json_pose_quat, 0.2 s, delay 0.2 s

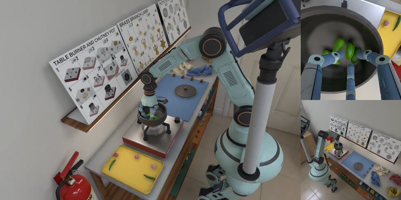R 456 111 1013, 0 15 -99, 31 94 14, 32, tips 0 -26 147, 20 11 146, -20 11 146. Base. Camera 23 810 1791, 40 -67 -62, -88 -47 -7
{"arm": {"position": [0.456, 0.111, 1.013], "rotation": [0.013, -0.156, -0.985, -0.072], "gripper": 0.032, "thumb": [0.000, -0.026, 0.147], "index": [0.020, 0.011, 0.146], "middle": [-0.020, 0.011, 0.146]}, "base": [0.000, 0.000, 0.000]}

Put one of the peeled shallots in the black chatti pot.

{"arm": {"position": [0.456, 0.111, 1.038], "gripper": 0.034, "index": [0.021, 0.012, 0.146], "middle": [-0.021, 0.012, 0.147]}}
